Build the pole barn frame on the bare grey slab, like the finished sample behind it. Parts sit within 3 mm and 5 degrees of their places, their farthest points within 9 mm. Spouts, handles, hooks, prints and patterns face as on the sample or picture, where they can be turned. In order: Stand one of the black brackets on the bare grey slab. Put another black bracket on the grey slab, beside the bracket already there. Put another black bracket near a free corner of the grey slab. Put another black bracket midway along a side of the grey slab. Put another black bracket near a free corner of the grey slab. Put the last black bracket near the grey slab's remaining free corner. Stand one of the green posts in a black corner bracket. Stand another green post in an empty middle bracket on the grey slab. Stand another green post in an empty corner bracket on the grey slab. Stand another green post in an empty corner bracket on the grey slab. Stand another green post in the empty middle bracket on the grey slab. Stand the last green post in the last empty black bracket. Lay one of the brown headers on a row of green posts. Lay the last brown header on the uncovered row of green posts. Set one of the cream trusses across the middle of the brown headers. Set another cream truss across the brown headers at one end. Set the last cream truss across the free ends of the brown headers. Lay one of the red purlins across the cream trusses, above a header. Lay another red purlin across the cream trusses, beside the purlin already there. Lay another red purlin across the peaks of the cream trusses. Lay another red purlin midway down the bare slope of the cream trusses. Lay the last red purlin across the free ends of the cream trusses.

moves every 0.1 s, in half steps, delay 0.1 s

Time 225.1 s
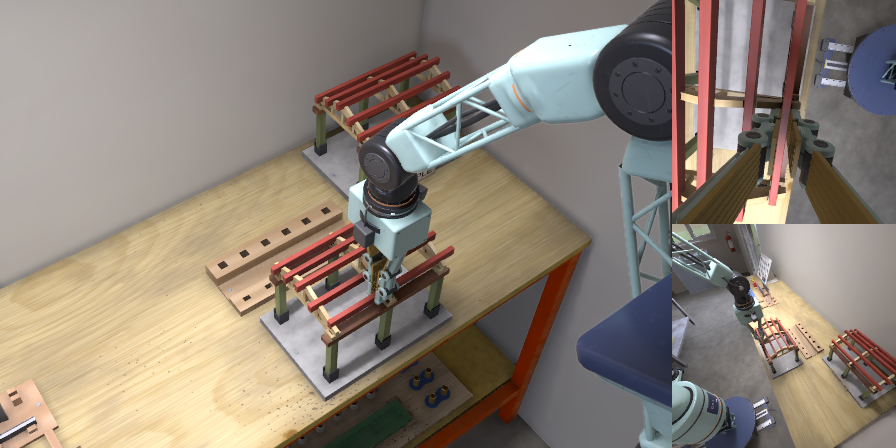C549 R527795472500600500560500420008e587625417

R503506502
hold
hold
hold
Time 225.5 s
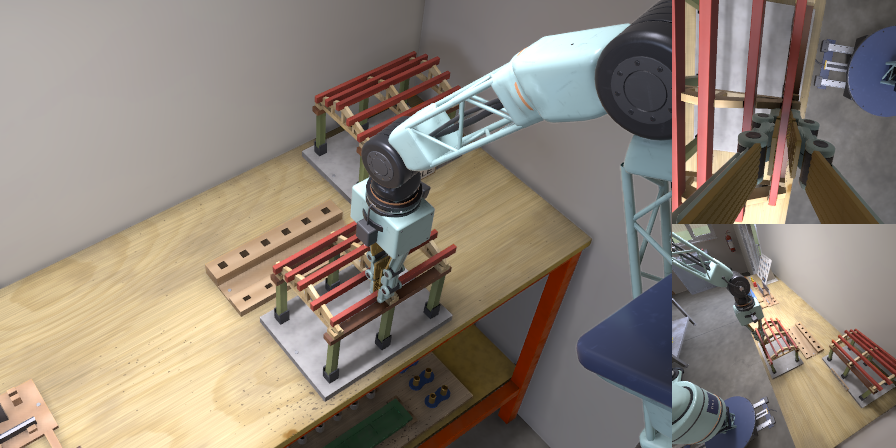C549 R527795473500600500560500420008e588625417

R500502500
R500500500
R495500496
R490500493
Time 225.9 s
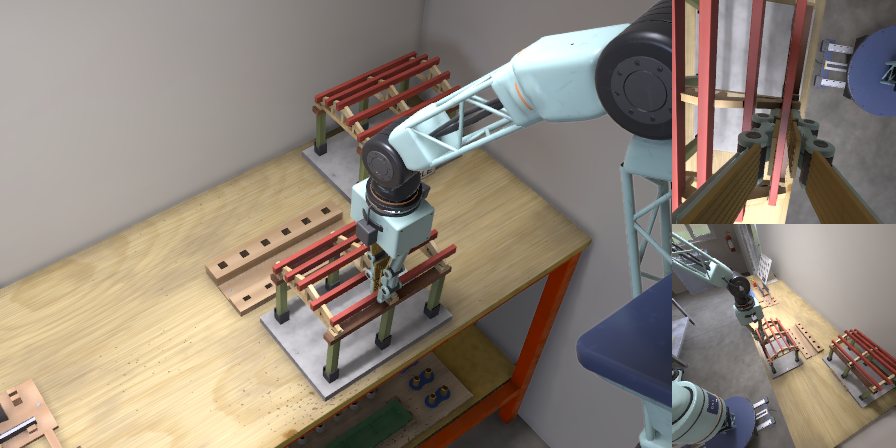C549 R527795473500600500560500420008e587625417

R485498489
R485500489
R487500491
R489500492
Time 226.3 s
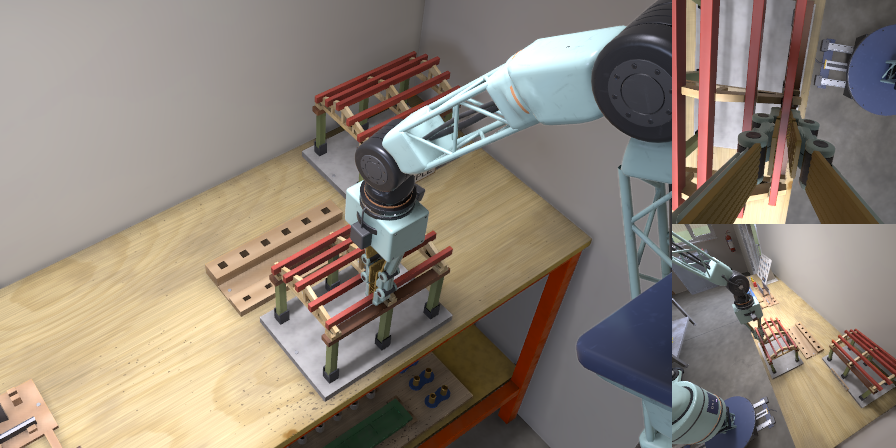C549 R524795471500600501560500420008e586625416

R494504495
R497506498
hold
hold
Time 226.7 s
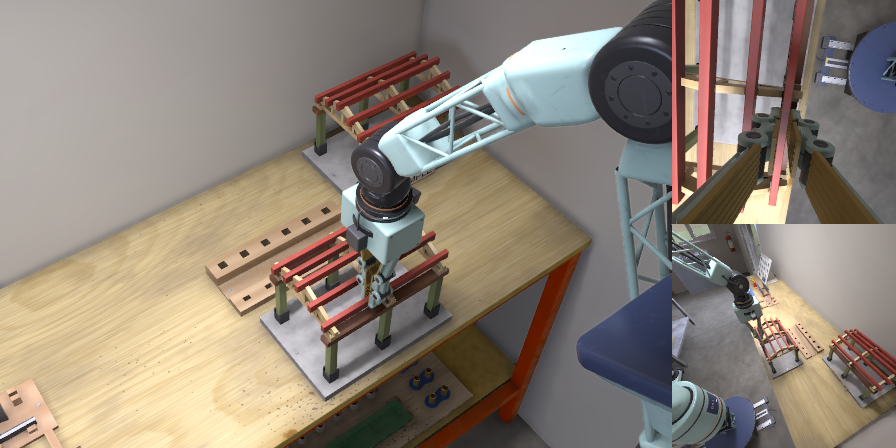C549 R523795470500600500560500420008e586626416

hold
hold
hold
hold
hold
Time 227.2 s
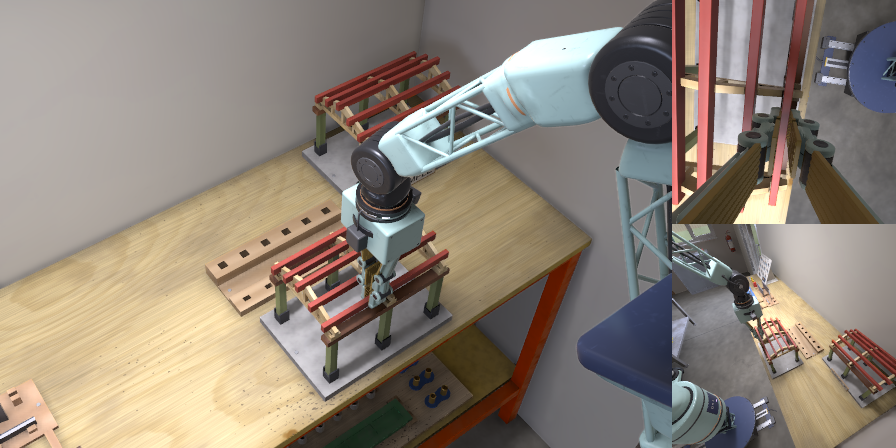C549 R523795470500600500560500420008e586626416

R500504500500500500510
R500504500500500500509
hold
hold
R500494500
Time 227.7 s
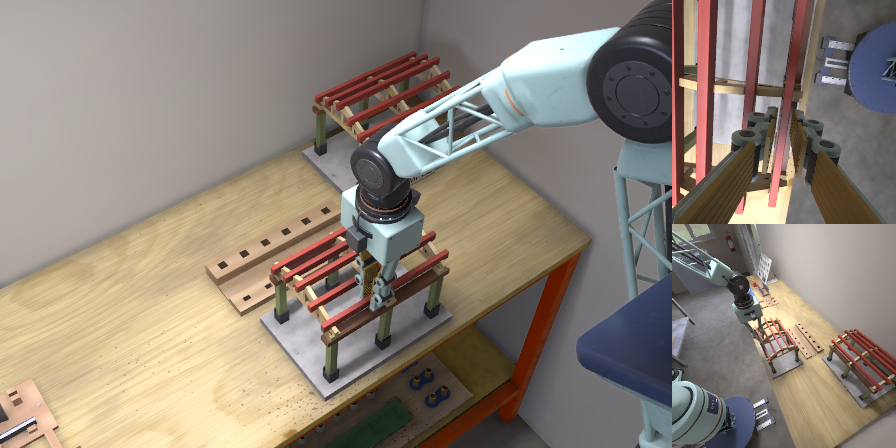C549 R523796470500600500560500420018e585626416

R500482500
R500464500
R504444498
R510428490500500500540
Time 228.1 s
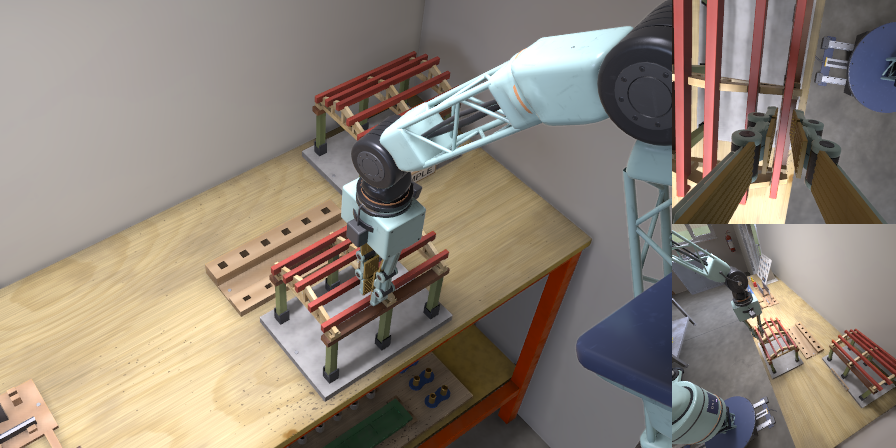C549 R523788470500600500560501420018e589624413

R515414479498500499540
R521410471498500499540
R522414469498500499540
R522430469498500499538
